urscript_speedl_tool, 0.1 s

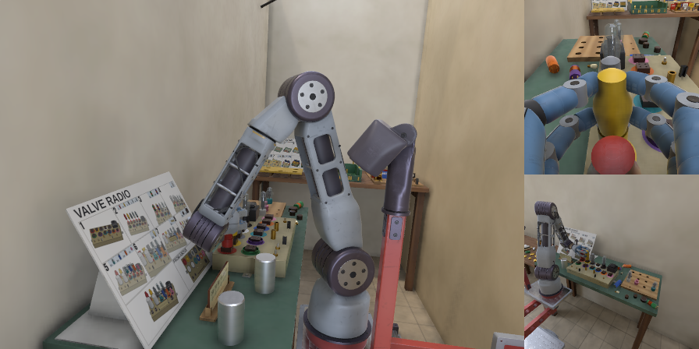R -78 307 979, 17 16 97, 99 0 -17, 15, tips 19 -15 145, 18 17 146, -18 22 146, -18 -20 146. Base. Camera 426, 1 18 98, 100 -4 0

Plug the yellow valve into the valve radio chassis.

speedl(in_tool([-0.002, -0.008, 0.001, 0.00, 0.00, 0.00]), a=5)
rq_move(254)
set_thumb([0.000, 0.000, 0.000])
set_index([0.000, 0.000, 0.000])
set_middle([0.000, 0.000, 0.000])
set_ring([0.000, 0.000, 0.000])
set_base([0.000, 0.000, 0.00])
